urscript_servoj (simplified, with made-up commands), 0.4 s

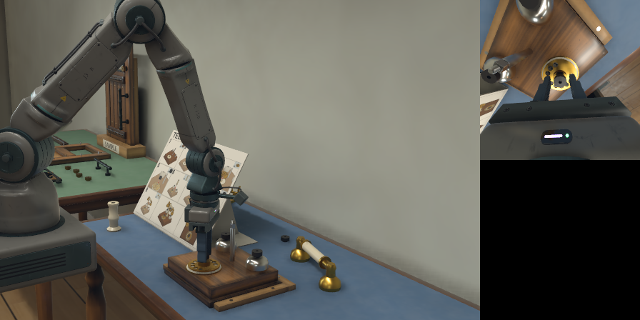R joints 40 37 19 127 -33 21 -126, 420 -159 81, 0 0 -100, -73 -68 1, 37. Torso joints 567. Base. Camera -276 -1235 606, 58 78 -23, 81 -59 2
servoj([0.6969, 0.6413, 0.3309, 2.2141, -0.5817, 0.3718, -2.2030])
rq_move(169)
set_torso([0.567])
set_base([0.000, 0.000, 0.0000])

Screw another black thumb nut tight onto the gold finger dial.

servoj([0.7319, 0.6511, 0.3728, 2.2154, -0.6498, 0.3841, -2.3393])
rq_move(233)
